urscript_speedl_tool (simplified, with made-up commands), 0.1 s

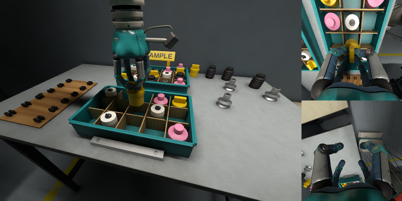R 465 85 17, 0 100 0, -96 0 -29, 56, tips 0 -34 123, 34 0 124, 0 34 123, -35 0 124. L -43 144 267, 1 100 0, 54 -1 -84, 14, tips 0 14 123, 14 0 123, 0 -14 122, -14 0 122. Base. Head 29 37. Camera 284, 0 60 80, 100 0 0

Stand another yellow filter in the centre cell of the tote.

right: speedl(in_tool([0.000, 0.000, 0.000, 0.00, 0.00, 0.00]), a=5)
right: rq_move(141)
right: set_thumb([0.000, 0.000, 0.000])
right: set_index([0.000, 0.000, 0.000])
right: set_middle([0.000, 0.000, 0.000])
right: set_ring([0.000, 0.000, 0.000])
left: speedl(in_tool([0.000, -0.006, 0.106, 0.03, 0.02, 0.09]), a=5)
left: rq_move(255)
left: set_thumb([0.000, 0.000, 0.000])
left: set_index([0.000, 0.000, 0.000])
left: set_middle([0.000, 0.001, 0.009])
left: set_ring([0.000, 0.000, 0.000])
set_base([0.000, 0.000, 0.00])
set_head([0.00, 0.00])
